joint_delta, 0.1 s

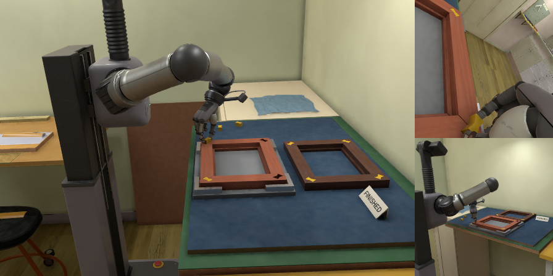R joints 118 36 61 121 -56 -101 -148, 319 -117 63, 1 -1 -100, -72 -69 0, 9, tips 13 23 104, 13 53 105, 5 37 56, -8 32 49. Torso joints 758. Base. Camera 338 -1190 493, -1 93 -37, 100 0 -4

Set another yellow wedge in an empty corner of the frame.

R500501499501500501500491t501506499i501494499m500500500r500500500 B500500500
